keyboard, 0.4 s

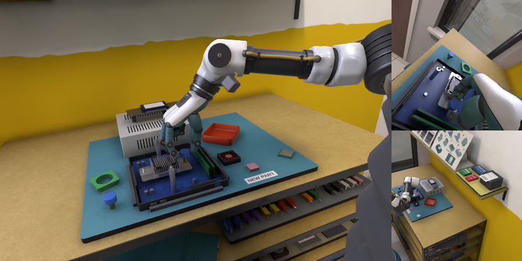R -47 286 508, 1 100 0, -96 1 -29, 29, tips 16 25 125, 24 69 125, 6 69 125, -10 41 64, -22 40 57. Base. Camera 356, -3 42 91, 100 7 0

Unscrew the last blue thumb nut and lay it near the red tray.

> e41 x1 index -1 0 0 middle 0 -1 0 ring 0 0 1 little 0 0 1
